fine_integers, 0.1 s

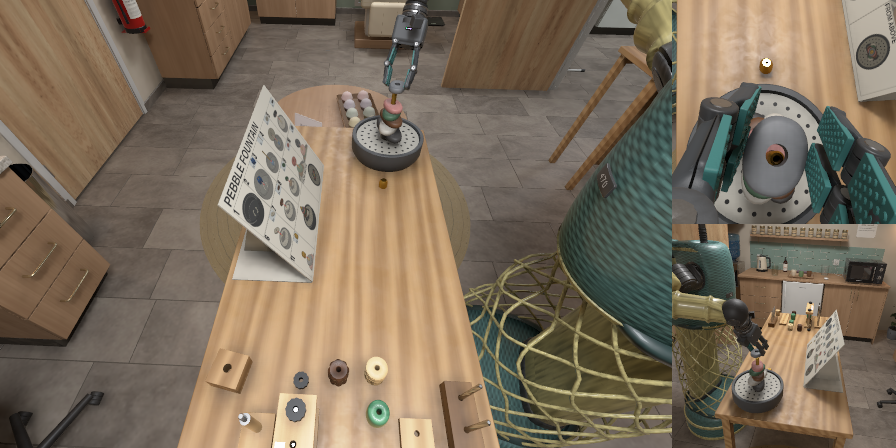R 613 -350 1051, 2 55 -83, 100 -5 0, 45. Base. Camera 504 504 1458, 20 -60 -78, -95 -33 1
61337,-34951,105118,-19372,-18490,-5778,4516,0,0,0

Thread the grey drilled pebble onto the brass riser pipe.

61491,-35415,105034,-19438,-18525,-5736,3542,-1,0,0
